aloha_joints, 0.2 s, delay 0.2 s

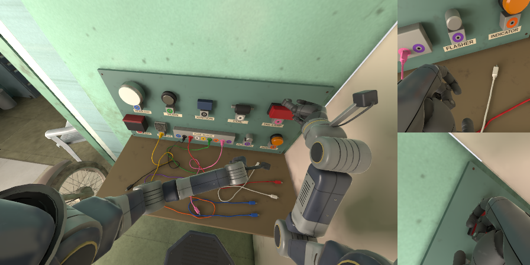R joints 22 25 -17 131 2 -80 105, 528 -228 473, 85 50 -13, 46 -85 -27, 24, tips 16 20 106, 16 74 107, 7 44 74, -10 40 66, -21 39 60. L joints -13 32 -57 75 -1 -65 88, 448 -171 99, -4 -41 -91, -99 -11 9, 25, tips 16 -19 106, 17 -75 108, 6 -43 74, -10 -41 66, -22 -39 60. Torso joints 740. Base. Camera 110 10 757, 64 10 -76, 15 -99 0
[-0.218, 0.554, -0.998, 1.303, -0.022, -1.130, 1.533, 0.26, 0.016, -0.019, 0.106, 0.017, -0.075, 0.108, 0.006, -0.043, 0.074, -0.010, -0.041, 0.066, -0.022, -0.039, 0.060, 0.379, 0.439, -0.302, 2.279, 0.028, -1.397, 1.835, 0.25, 0.016, 0.020, 0.106, 0.016, 0.074, 0.107, 0.007, 0.044, 0.074, -0.010, 0.040, 0.066, -0.021, 0.039, 0.060, 0.740, 0.000, 0.000, 0.000]

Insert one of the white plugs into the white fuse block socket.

[-0.454, 0.590, -1.009, 1.081, -0.141, -0.884, 1.710, 0.26, 0.016, -0.019, 0.106, 0.016, -0.075, 0.108, 0.006, -0.043, 0.074, -0.010, -0.040, 0.065, -0.022, -0.039, 0.060, 0.380, 0.438, -0.302, 2.278, 0.029, -1.395, 1.834, 0.25, 0.016, 0.020, 0.106, 0.016, 0.074, 0.107, 0.007, 0.044, 0.074, -0.010, 0.040, 0.065, -0.021, 0.039, 0.060, 0.740, 0.000, 0.000, 0.000]
